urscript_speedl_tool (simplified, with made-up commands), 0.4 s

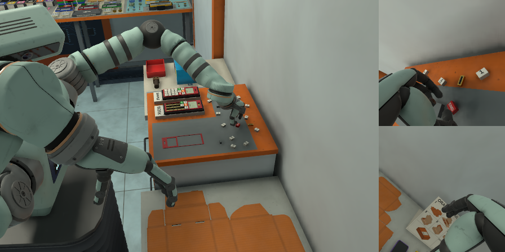R -91 359 317, 0 100 0, 100 0 3, 81, tips 13 -10 103, 18 89 104, 3 90 105. L 145 728 985, 4 100 -3, -53 0 -85, 13, tips 14 -21 90, 14 -58 92, 5 -36 62. Base. Camera 1666, -2 60 80, 100 4 0

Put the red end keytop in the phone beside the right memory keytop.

right: speedl(in_tool([0.000, 0.000, 0.000, 0.00, 0.00, 0.00]), a=5)
right: rq_move(0)
right: set_thumb([0.000, 0.000, 0.000])
right: set_index([0.000, 0.000, 0.000])
right: set_middle([0.000, 0.000, 0.000])
left: speedl(in_tool([0.002, 0.000, 0.030, 0.00, 0.00, 0.00]), a=5)
left: rq_move(212)
left: set_thumb([0.000, 0.000, 0.000])
left: set_index([0.000, 0.000, 0.000])
left: set_middle([0.000, 0.000, 0.000])
set_base([0.000, 0.000, 0.000])
